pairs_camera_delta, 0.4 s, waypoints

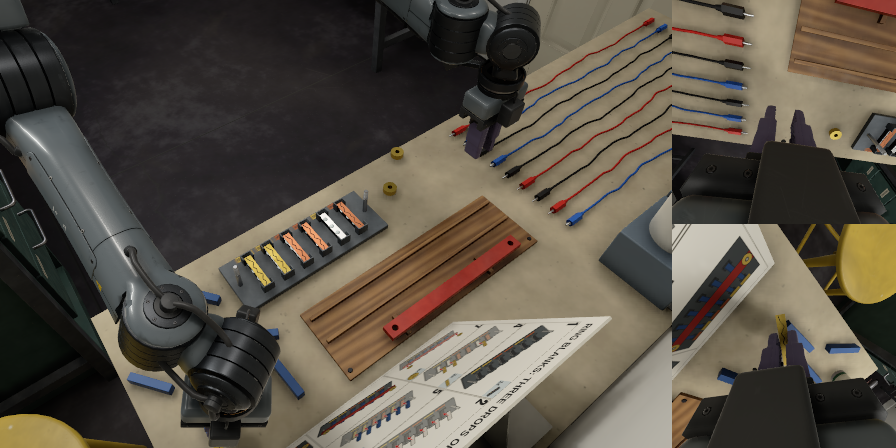R -147 255 635, -24 59 77, -97 -9 -23, 11. L 249 -137 862, 0 61 80, -80 48 -36, 22. Base. Camera 710, 0 -60 -80

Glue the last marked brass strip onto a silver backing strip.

R: position x=+61 y=-125 z=+82 rotation rx=-6.8 ry=-2.1 rz=-17.2 grip=-11 | L: position x=+0 y=-1 z=+1 rotation rx=+0.1 ry=+0.0 rz=+0.0 | base forward=+0 left=+0 turn_left=+0.0
